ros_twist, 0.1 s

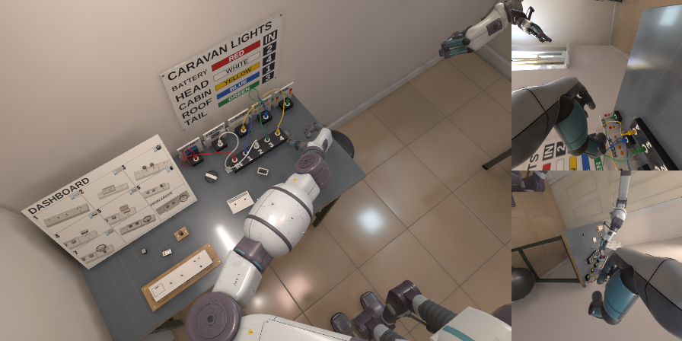R 710 -478 1121, 62 17 -77, -26 96 1, 8, tips 24 38 133, 26 79 135, 9 55 93. L 748 35 968, 82 4 -57, -5 100 -1, 39, tips 21 -17 145, 22 -99 146, 9 -54 93. Base. Camera 366 461 1911, 34 -22 -92, -53 -85 0

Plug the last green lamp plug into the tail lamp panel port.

right_twist: {linear: {x: 0.000, y: 0.000, z: 0.000}, angular: {x: 0.00, y: 0.00, z: 0.00}}
right_gripper: {position: 0.008}
right_thumb: {thumb_x: 0.000, thumb_y: 0.000, thumb_z: 0.000}
right_index: {index_x: 0.000, index_y: 0.000, index_z: 0.000}
right_middle: {middle_x: 0.000, middle_y: 0.000, middle_z: 0.000}
left_twist: {linear: {x: -0.221, y: 0.136, z: 0.048}, angular: {x: 0.00, y: 0.00, z: 0.00}}
left_gripper: {position: 0.039}
left_thumb: {thumb_x: 0.000, thumb_y: 0.000, thumb_z: 0.000}
left_index: {index_x: 0.000, index_y: 0.000, index_z: 0.000}
left_middle: {middle_x: 0.000, middle_y: 0.000, middle_z: 0.000}
cmd_vel: {linear: {x: 0.000, y: 0.000}, angular: {z: 0.00}}
